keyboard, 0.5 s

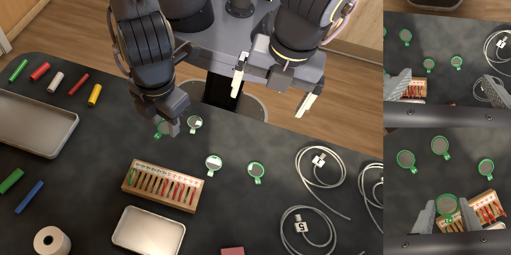R -14 556 355, 13 99 -1, 76 -11 -65, 37. L 170 457 353, 0 100 0, 95 0 -32, 110. Camera 659, 6 84 53, 100 -7 0

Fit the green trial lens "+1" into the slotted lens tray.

R> a32 r19 s4 k17 q45 l19 x8 L> a59 r1 k2 q5 j8 x40
